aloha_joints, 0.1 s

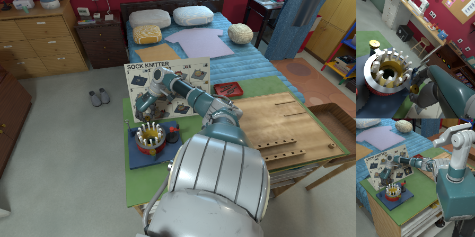R joints -3 55 16 65 90 -79 -84, 399 -534 98, 1 0 -100, 66 75 0, 18, tips 14 30 124, 24 62 126, 6 64 125, -10 41 60, -21 40 55. Torso joints 805. Base. Head -70 50. Camera 78 -80 741, 22 -60 -77, -94 -34 0
[-0.045, 0.955, 0.286, 1.134, 1.565, -1.383, -1.459, 0.19, 0.014, 0.030, 0.124, 0.024, 0.062, 0.126, 0.006, 0.064, 0.125, -0.010, 0.041, 0.060, -0.021, 0.040, 0.055, 0.805, 0.000, 0.000, 0.000, -1.220, 0.873]

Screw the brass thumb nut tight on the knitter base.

[-0.266, 0.867, 0.464, 1.393, 1.381, -1.109, -0.914, 0.04, 0.017, 0.048, 0.119, 0.022, 0.052, 0.123, 0.006, 0.056, 0.122, -0.010, 0.042, 0.057, -0.021, 0.040, 0.053, 0.805, 0.000, 0.000, 0.000, -1.219, 0.872]
